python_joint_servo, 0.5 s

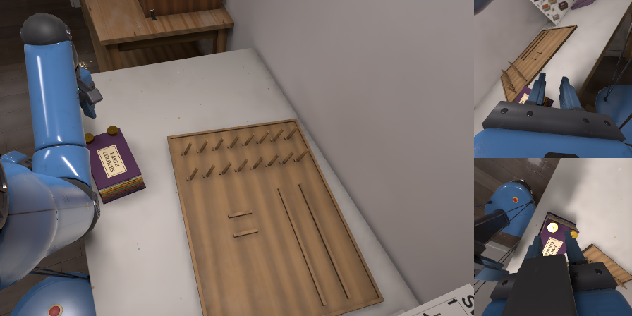R joints -44 21 91 -1 -112 -48, 418 112 137, 0 -1 -100, 100 4 0, 45. L joints 2 -36 115 72 -75 38, 250 18 115, 23 -91 -35, -75 7 -66, 30. Torso joints 761. Base. Camera 92 -386 758, 56 19 -81, 46 -88 11
right.servo_j([-0.775, 0.361, 1.583, -0.012, -1.948, -0.845])
right.gripper.move(0.045)
left.servo_j([0.043, -0.635, 2.010, 1.251, -1.314, 0.668])
left.gripper.move(0.030)
torso.move(0.761)
base.move(0.000, 0.000, 0.000)

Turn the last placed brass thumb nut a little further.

finish()
